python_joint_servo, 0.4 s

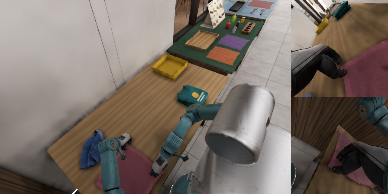R joints 54 8 -79 115 38 -74 17, 299 119 836, 0 0 -100, 21 98 0, 30, tips 15 24 125, 21 69 125, 4 69 125. L joints 61 31 -54 81 81 -69 -44, 543 118 835, 0 0 -100, -21 98 0, 29, tips 15 -25 124, 21 -69 125, 4 -69 125. Torso joints 267. Base. Camera 167 311 1719, 45 -49 -75, -78 -62 -7
right.servo_j([0.947, 0.145, -1.379, 2.015, 0.668, -1.287, 0.301])
right.gripper.move(0.030)
right.move_thumb(0.015, 0.024, 0.125)
right.move_index(0.021, 0.069, 0.125)
right.move_middle(0.004, 0.069, 0.125)
left.servo_j([1.072, 0.538, -0.950, 1.411, 1.411, -1.202, -0.759])
left.gripper.move(0.029)
left.move_thumb(0.015, -0.025, 0.124)
left.move_index(0.021, -0.069, 0.125)
left.move_middle(0.004, -0.069, 0.125)
torso.move(0.267)
base.move(0.000, 0.000, 0.000)

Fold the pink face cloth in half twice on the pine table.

right.servo_j([0.935, 0.150, -1.387, 2.004, 0.657, -1.269, 0.294])
right.move_middle(0.004, 0.068, 0.125)
left.servo_j([1.062, 0.532, -0.953, 1.398, 1.405, -1.189, -0.770])
left.move_index(0.021, -0.068, 0.125)
